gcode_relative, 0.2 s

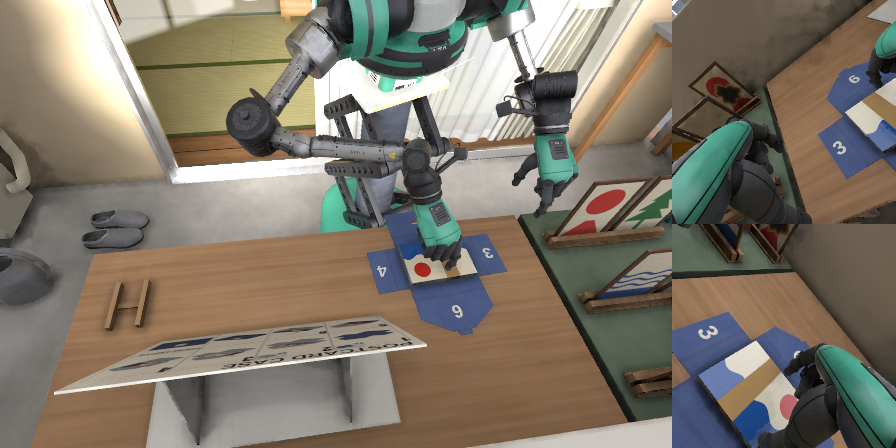R 485 -221 51, -3 2 -100, 100 4 -3, 51, tips 16 2 124, 15 91 126, 7 44 74, -10 40 66, -21 39 60. L 503 -9 126, -1 -1 -100, -95 31 0, 54, tips 15 3 125, 15 -89 124, 6 -44 74, -10 -40 67, -21 -39 60. Base. Camera 757 -620 695, -53 30 -79, 48 88 2

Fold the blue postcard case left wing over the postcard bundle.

T1 G91 G1 X-6.3 Y-8.6 Z-1.2 A-0.5 B0.2 C12.2 S37.2
T1 M100 (thumb) 0.2 8.2 -11.1
T1 M100 (index) 0.0 -8.1 -12.0
T2 G91 G1 X-3.9 Y-8.8 Z-10.7 A1.0 B0.7 C4.9 S43.0
T2 M100 (thumb) 0.1 -5.8 -3.8
T2 M100 (index) 0.5 7.5 -10.7
